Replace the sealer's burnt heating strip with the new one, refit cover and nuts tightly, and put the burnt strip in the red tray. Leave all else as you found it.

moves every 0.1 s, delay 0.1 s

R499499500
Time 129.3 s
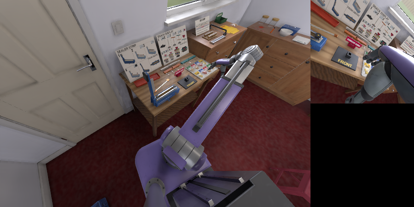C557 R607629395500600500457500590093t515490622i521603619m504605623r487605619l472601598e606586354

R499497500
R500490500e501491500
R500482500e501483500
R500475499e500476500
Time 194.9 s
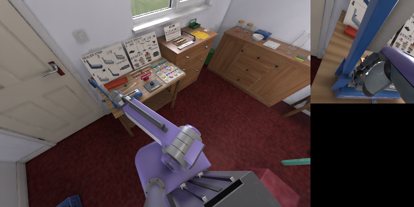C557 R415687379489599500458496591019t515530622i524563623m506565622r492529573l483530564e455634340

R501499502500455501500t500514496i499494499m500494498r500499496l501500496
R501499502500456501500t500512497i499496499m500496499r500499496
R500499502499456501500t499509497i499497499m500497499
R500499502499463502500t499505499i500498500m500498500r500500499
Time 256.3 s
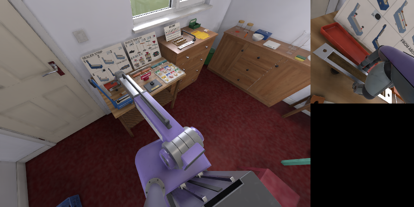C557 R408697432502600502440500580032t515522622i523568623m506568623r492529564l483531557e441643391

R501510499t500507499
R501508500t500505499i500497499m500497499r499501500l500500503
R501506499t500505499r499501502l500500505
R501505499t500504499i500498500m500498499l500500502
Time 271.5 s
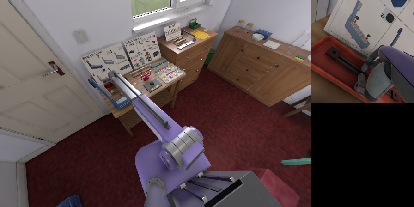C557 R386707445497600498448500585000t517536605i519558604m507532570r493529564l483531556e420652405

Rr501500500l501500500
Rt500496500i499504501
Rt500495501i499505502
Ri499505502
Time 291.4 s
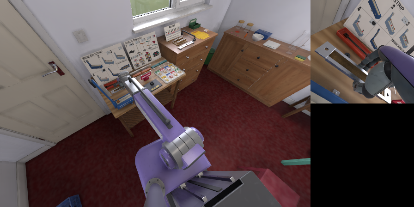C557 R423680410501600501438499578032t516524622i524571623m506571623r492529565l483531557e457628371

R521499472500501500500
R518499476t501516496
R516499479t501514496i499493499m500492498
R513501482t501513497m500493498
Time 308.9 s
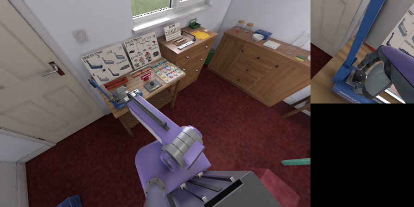C557 R415686379490599496431496572034t514522622i524570623m506572622r492530574l482531564e459634345

R500498501499458502500i500497500
R501498501499469501500t500504500i500497500m500496500
R501498500499482501500t499500500i500501500m500501500
Rt500508498i499498499m500498499r500500498l501500500
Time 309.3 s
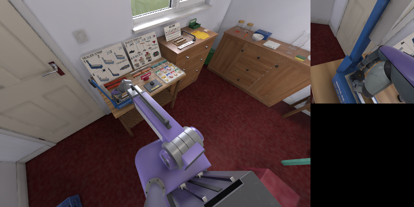C557 R415686379492599491403495525027t516525622i524568623m506568622r491531578l482532570e462634360

Rt501517495i499494499m499494498r501499496l501499497
R501499500499499500500t502526490i499488497m499489496l502499496
Rt502525490i499490498r500499496
Rt502525490i499489497m500491497r500499496l502500496
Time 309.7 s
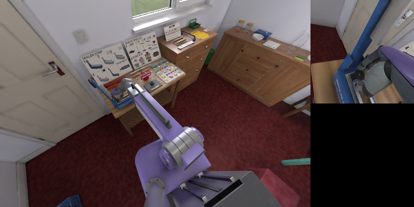C557 R415686379492599490402494518021t516528621i523564622m506564621r492530576l482531567e462634362

R500499500500505500500r500499496l501499496
R500499500500512500500r500499496l501499496
R500499499500523500500m500492497r500499496l500499496
R500500499500534500500t503523491i498491498m500493497r500499496
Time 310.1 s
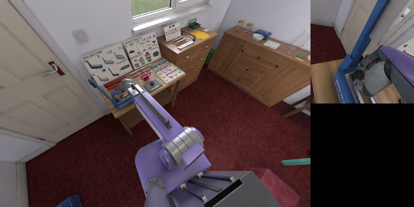C557 R415686379492599490403494525020t515529621i524564622m506563621r492529572l484530562e462634360

R500500499500542500500t503521492i498492498m499494497r500499496l500500498
R500500499500545500500t503520493i498493499m499494498r500499496l501501498
R500500499500545500500t503519493i499494498m499495498r500500496
R499500499501545500500t503518494l500501498
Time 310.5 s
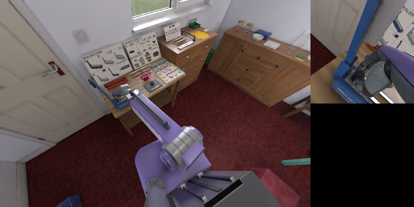C557 R415686379488599495429495571020t515529621i523564622m506563621r492528568l483530559e460634346

R499500499501545500500t502516495i499494499m500496499r500500497
R499499500501544500500i499494499r500500497
R499499500501538499500t502508497i500497499m500497499r500500499
R499499501501529499500t501500500i500500499m500499500r500500501
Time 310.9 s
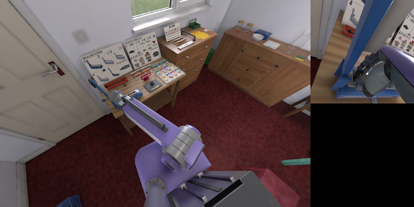C557 R415686379487599502483495598020t514529621i523564622m506564622r492528565l483531556e449634335

R500500501501514500500t501500500i500501500m500500499
R501500501501497500500t501500500i500502500
R501500500500480500500t501500500m500501500
R501500500499465500500t501499500i500502500m500501500
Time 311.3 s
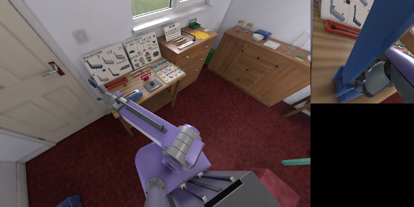C557 R415686379488599506501494600023t515527622i523565622m506565621r492528566l483531556e446634334

R502500501499456500500t500497499i500503500m500504500
R502499501500453500500t500496499i500502500m500504500
R502498502500453501500t500497500i500501500r500500501l500500501
R501498502500453502500i500502501m500502501r500502505l500499505
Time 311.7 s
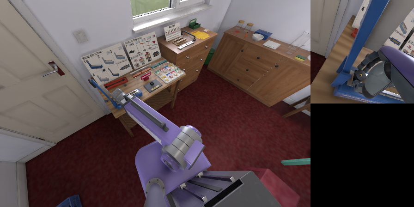C557 R415686379489599498451496587028t515525621i523568622m506568621r492528566l483531556e456634340

R501498502500453502500t500503501m501499501r499503512l499501514
R500498501500455502500t500505501i501500501m501498501
R500498501499463501500i501496500m501497500
R500498500499476501500t500505500m500496500
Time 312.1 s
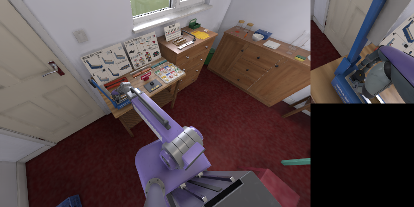C557 R415686379491599492409495540029t515525622i523569623m506569622r491531576l482531567e462634355

R501498500499492501500t500506498i499497499m500498499r500500499l500500501
R501499499499507501500t501515495i499494499m499495498r500499496l501500497
R501499499500521500500t502521492i498492498m499493497l501499496
R501499499500534500500t502523491i499490498m499492497r500499496l502499496
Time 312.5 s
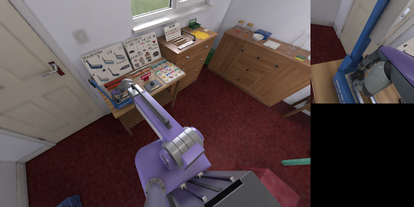C557 R415686379491599490404494529021t515529622i524565623m506564621r491531577l482532568e462634358

R500499499500542500500t503523491i498490497r500499496l502499496
R500499499500544500500t504523491i498488497m500492498r500499496l501500496
R500499499501545500500t505522492r500499496l501499496
R500499499501545500500t505521492i499489497m500493498r500499496l501499496
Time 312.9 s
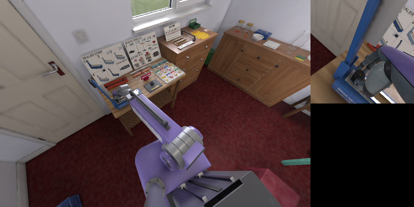C557 R415686379488599496435496576019t513530621i523564622m505563621r491530573l484531563e458634343

R499499499501545500500t505518494i499491498m500495498r500499496l501500497
R499499500501544500500t505515495i499493498m500496498r500499496l500500498
R499499500501538500500t502508498i499497499m500498499r500500499l500501500
R499499500501528499500t500501500i499500500m500499500r500501502l500500502
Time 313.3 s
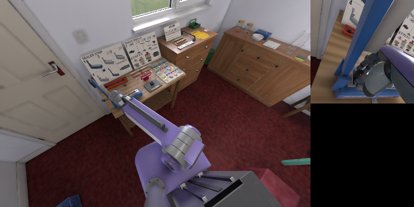C557 R415686379487599503484495599019t513530621i524564623m505563622r492529569l484530559e449634335

Rt501500500i500501500m500501500l500500502
R500499501501497500500t501500500i500501500
R501499501500479500500t502500500i500501500m500501500
R501500501499465500500t502500499i500502500m500501500
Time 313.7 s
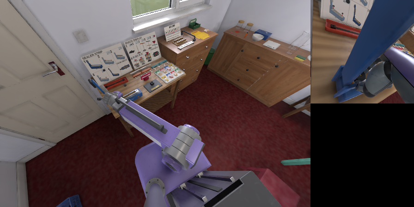C557 R415686379489599506504494600023t512527622i523565623m505565622r492529571l484530561e443634333

R501500501499456500500t501496499i500505500m500505500l500500501
R502499501500453500500t501495499m501507500r500501503l500501505
R502498501500453501500t501494500i500504500m501505500l499501505
R501498502500453502500t501498501m501503501r500501503
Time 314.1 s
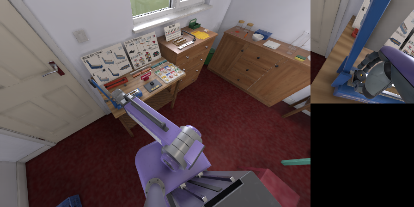C557 R415686379489599498451496587030t514524621i523569623m505569622r492530572l483530562e456634340

R501498502500454502500t501504501i500499501m500497501r500501504l499502507
R500498501500455502500m500497501
R500498501499463501500t500506500i500496500m500496500
R501498501499476501500t500505500i500495500m500496500
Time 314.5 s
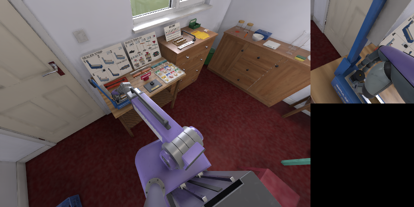C557 R415686379491599493409495540030t515525622i523570623m506570623r492531577l482532569e462634355

R501499500499488501500t500506498i500494499m500497499r500500499l501500500
Rt501515495i499491498m500494498r500499496l501499497
Rt502523491i499488497m500491496l501499496
Rr500499496l501499496
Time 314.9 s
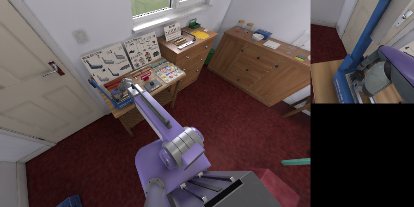C557 R415686379492599490402494519022t515527622i523564623m506565622r492531578l482532570e462634362

Rt503523491i499489497m500493497r500499496l502499496
R500498500500501500500t503522492m499494498r500499496l502500496
R500499500500508500500t503520492i498490497m499495498r500499496l501500496
R500499499500517500500t503519493i498491497m499496498r500499496l501499496
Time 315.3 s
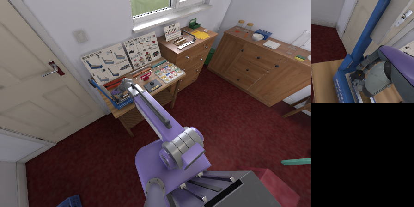C557 R415686379492599490402494520019t515529621i524563622m506562621r492530572l484531563e462635362

R501499499500529500500t503517494i498493498m500498499r500499496l500499496
R500499499500538500500t503515495r500499496l500500497
R500499499500543500500r500499496
R500499499500545500500t503516495r500500496l500501498
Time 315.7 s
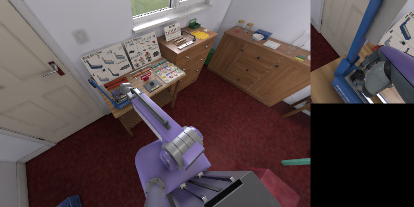C557 R415686379489599493419495558020t515529621i523564622m506563621r492529568l483530559e462634352

R500499498500545500500r500500496
R499499499501545500500t503519494i499489498m500495499
R499499499501545500500m500494499r500500497
R499499500502543500500t503514495i499492498m500495498r500500498
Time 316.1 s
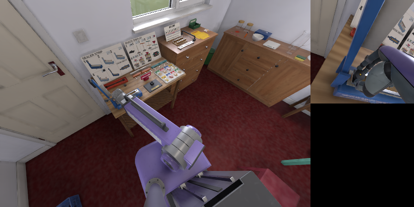C557 R415686379487599500468496595019t514529621i523563623m506563621r492528565l483531557e454634338

R499499500502533499500t502505499i499498499m500498499r500501500
R499499500501522499500t501500500i499501500m500501500r500500501
R499499500500505500500t501500500i500502500m500501500
R500499501500489500500t502500500i500502500m500501500
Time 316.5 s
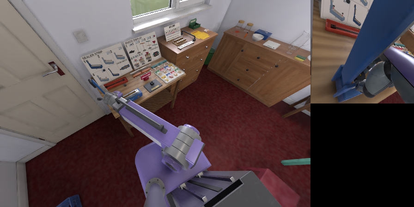C557 R415686379489599506508495600022t512527622i523564623m506564622r492529565l483531557e443634333

R501499501500471500500t502500500i500502500m500501500
R501500501500459500500t502498500i500504500m500503500
R502500501500454500500t501497499m500504499
R502499501500454501500m500504499
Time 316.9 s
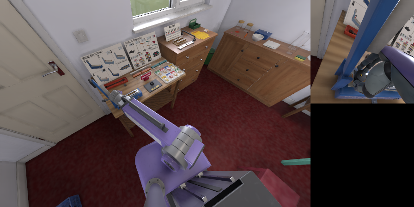C557 R415686379488599501465495594026t514526622i523568623m506567622r492528566l483531557e451634336

R502498502500454501500t500498500i500502500m500502500r500500503l500500505
R501497502500453502500t501501501i501500500m501502502r499503512l499501514
R500498502499454502500t501504501i501497500m501499502
R500498501499458501500i500497500m500498501
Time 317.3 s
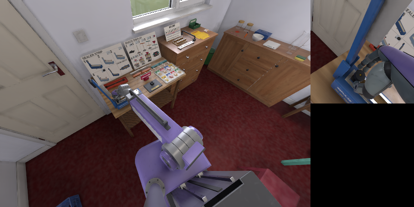C557 R415686379490599494416495554031t515524622i524569623m506570622r492530573l483531565e461634349

R501498501499469501500t500505500i500497500m500496500
R501498500499483501500t500503499i500501500m500499500
R501499500499500501500t500511496i499497499m500496498r500499497l501500499
R501499499499514500500t501520493i499492498m499492497r500499496l501499497
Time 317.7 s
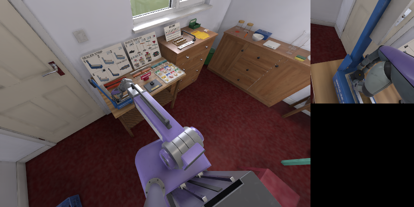C557 R415686379492599491402494521026t516527622i524567623m506567623r491532578l482532570e462634362

R501499499499528500500t502526489i498488497m499489495l502499496
R500499499500539500500t502525490r500499496l502499496
R500499499501544500500t504525490i498489497m500492497r500499496l502500496
R500499499501545500500r500499496l501499496
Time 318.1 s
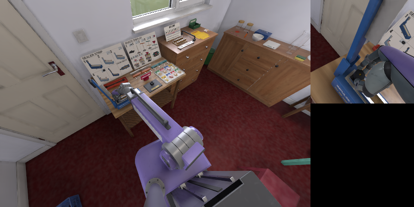C557 R415686379489599493419495559019t514530621i523564622m505563621r492530574l483531565e462634352

R500499499500545500500r500499496l501499496
R499499499500545500500r500499496l500499496
R499499500501544500500t505522491i499490497r500499496
R499499500502542500500t504517494i499493498m500495498l500500499
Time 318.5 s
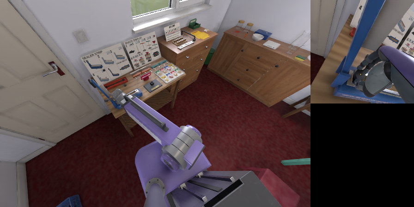C557 R415686379487599500469496595019t513530621i523564622m506564621r492529570l484530560e454634338

R499498500502534500500t502506499i500498500m500498500r500500501l500500501
R499498501501522499500t501500500i500501500m500501500r500501502l500500502
R499499501500504499500t501500500
R500499501500488500500t502500500i500501500
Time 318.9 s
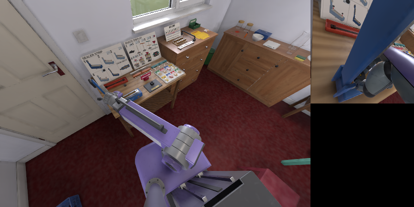C557 R415686379489599506508495600022t512528622i524565622m506565622r492529570l483529561e443634333

R501500501500472500500t502500499i500502500m500501499
R502500501500460500500t501498499i500504500m500503499
R502499501500454500500t501498499m500504500
R502499501500453501500t500498499i500501500m500502500
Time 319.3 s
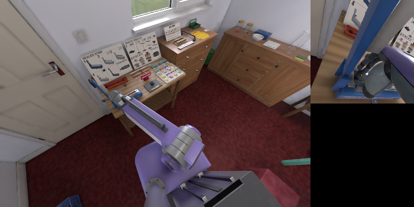C557 R415686379488599501466495594026t514526621i524568622m506567621r492530571l483529561e451634336

R502498502500453501500t500499500
R501498502500454501500t501500501i500503501m501503502r499502507l499503510
R500498501499455501500t501502502i500500501m501499502
R500498501499458502500t501503501
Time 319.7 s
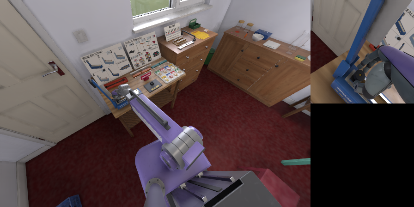C557 R415686379491599494416495554030t515525621i524570623m506570622r492530575l483530566e461634349

R501498501499469502500t500504500i500496500m500496500
R501499500499481501500t500503499i500499500m500499500
Rt501511497i499495499m500496499r500499497l501500499
R500499500t502519493i499491498m499492497r500499496l501499496
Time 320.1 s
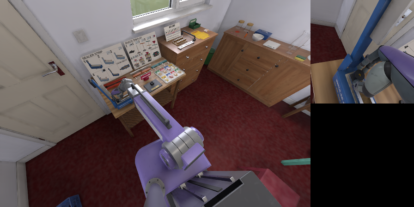C557 R415686379492599491402494519025t515527622i524567623m506567623r491532579l482532570e462634361

Rt503526490i498488497m499489495l502499496
Rr500499496l502499496
Rt503525490i498488497m500493497r500499496l502500496
R500498500500504500500t503525490r500499496l501499496
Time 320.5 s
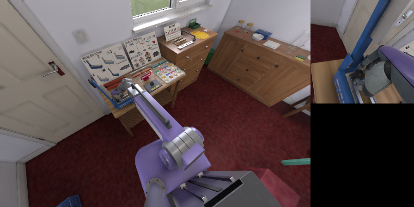C557 R415686379493599490402494519019t515529621i523564622m506562621r491531575l483531565e461635362

R500498500500511500500t503524490i499489497m500494498r500499496l501499496
R500499499500523500500t502522492i499490498m500495499r500499496l500499496
R500499499500535500500t502519493i499492498m500496499r500499496
R500499499500542500500t503517494i499493498m500497499r500499496
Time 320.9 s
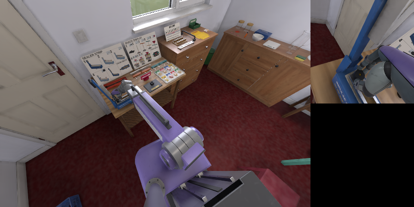C557 R415686379491599491408495539019t514530621i524564623m506563621r491529570l484530560e462634358

R500499499500545500500t504514496i499495499m500498499r500499496l500501499
R500499499501545500500t504511497i499497499m500499500r500500496l500501499
R499500499501545500500t504510497r500500496l500501499
R499499499501545500500m500499500r500500496
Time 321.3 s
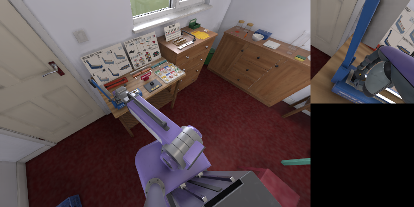C557 R415686379488599497447496585020t514529621i523565623m506564622r492529567l483531558e458634343

R499499500501544500500m500498499
R499499500502538500500t502505499i500498500m500499500r500500499
R499499500502529500500t500500501i500499500m500499500r500500501
R499499501501514500500t500499500i500501500m500501500
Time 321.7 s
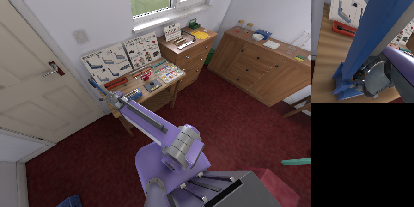C557 R415686379488599505500495600021t513529621i523565623m506564622r492529565l483531557e446634334

R500499501500497500500
R500499501500479500500t502500499i500502500m500502500
R501500501500465500500t502500499i500502500
R502500500500457500500t501497500i500504500m500505500
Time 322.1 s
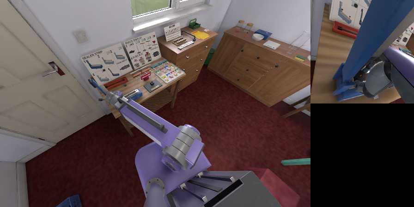C557 R415686379488599504489495599025t513526622i523566623m506566622r492529566l483531557e446634334

R502499501500453500500t500496500i500503500
R502498502500453501500r500500502l500500502
R501498502500453501500t501498500i500502500r500500503
R501498502500454502500t501504501i500499501m500498501r499503511l499502513
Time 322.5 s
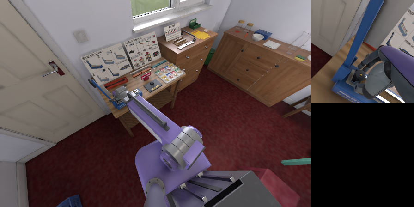C557 R415686379490599495426496567032t514523621i523570623m506570622r492528568l483531558e460634347

R500498501499455502500i500498501m500497501
R500498501499463502500t501505500i500496500m500496500
R500498500499476501500t500502500i500496500m500499500r500501502
R501498500499492501500t500508498i500493499m500497499r500500499l501500500
